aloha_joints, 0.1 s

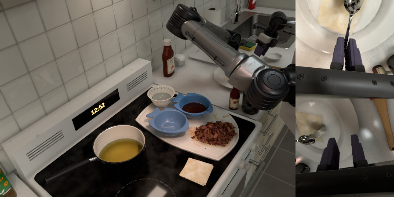R joints 74 18 -68 85 -105 87 33, 592 -12 1025, 11 29 -95, 49 -85 -20, 25. L joints -62 145 47 110 -74 48 -5, 504 160 998, 8 -18 -98, -92 -39 0, 7. Torso joints 422. Base. Camera -595 606 1677, 81 -1 -58, -9 -99 -10
[-1.090, 2.538, 0.820, 1.921, -1.297, 0.831, -0.087, 0.08, 1.296, 0.323, -1.182, 1.484, -1.825, 1.519, 0.578, 0.26, 0.422, 0.000, 0.000, 0.000]

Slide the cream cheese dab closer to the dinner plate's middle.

[-1.090, 2.538, 0.820, 1.921, -1.297, 0.831, -0.087, 0.00, 1.297, 0.323, -1.182, 1.484, -1.825, 1.519, 0.577, 0.26, 0.422, 0.000, 0.000, 0.000]
